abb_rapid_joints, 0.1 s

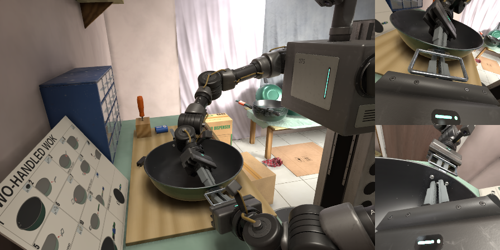R joints 80 -1 -113 61 4 35 -140, 558 207 75, -17 93 -32, 72 34 60, 7. L joints 75 59 -109 90 3 44 -116, 551 241 65, 17 -95 -24, -98 -18 0, 7. Torso joints 599. Base. Camera 701 727 475, -15 -92 -36, -98 18 -5
T_ROB_R: MoveAbsJ [80.0,-0.8,-113.2,61.2,3.8,34.7,-140.4], vmax, fine, tool0;
T_ROB_R: g_MoveTo 7.3;
T_ROB_L: MoveAbsJ [75.0,58.6,-108.6,90.3,3.3,43.8,-115.8], vmax, fine, tool0;
T_ROB_L: g_MoveTo 6.8;
Set_torso [598.7];
Set_base [0.0,0.0,0.0];

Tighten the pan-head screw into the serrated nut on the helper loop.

T_ROB_R: MoveAbsJ [77.6,-0.2,-105.7,60.6,-5.8,34.9,-119.3], vmax, fine, tool0;
T_ROB_R: g_MoveTo 0.0;
T_ROB_L: MoveAbsJ [75.1,58.5,-108.7,90.4,3.2,43.6,-115.9], vmax, fine, tool0;
T_ROB_L: g_MoveTo 0.1;
